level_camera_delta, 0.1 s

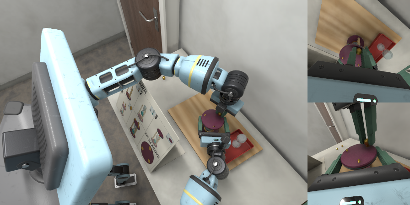R 183 753 329, 8 14 99, 100 1 -8, 95. L 216 722 347, 0 100 0, 72 0 -69, 16. Base. Camera 886, -9 86 50, 100 10 0

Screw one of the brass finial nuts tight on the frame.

R500500500500500499489 L500501500500507500493
